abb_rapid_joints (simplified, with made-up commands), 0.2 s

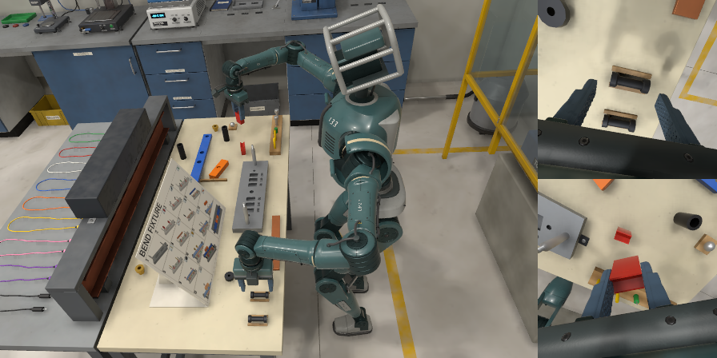R joints 103 52 -96 93 -82 95 -1, 490 -285 196, 0 -1 -100, 66 -75 1, 34. L joints 116 86 -129 106 -93 76 -70, 369 458 57, 0 0 -100, -100 0 0, 74. Torso joints 406. Base. Camera 204 1107 1099, 10 -73 -67, -99 -6 -9
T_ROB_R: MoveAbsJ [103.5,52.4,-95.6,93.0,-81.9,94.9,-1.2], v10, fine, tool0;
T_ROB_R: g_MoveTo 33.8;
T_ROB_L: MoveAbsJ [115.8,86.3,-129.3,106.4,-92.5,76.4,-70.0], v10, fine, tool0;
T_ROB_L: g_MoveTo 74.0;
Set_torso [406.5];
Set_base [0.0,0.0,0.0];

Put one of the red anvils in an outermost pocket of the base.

T_ROB_R: MoveAbsJ [103.1,49.6,-94.4,96.7,-81.3,94.8,-3.8], v200, fine, tool0;
T_ROB_R: g_MoveTo 0.4;
Set_base [-0.2,0.2,0.0];
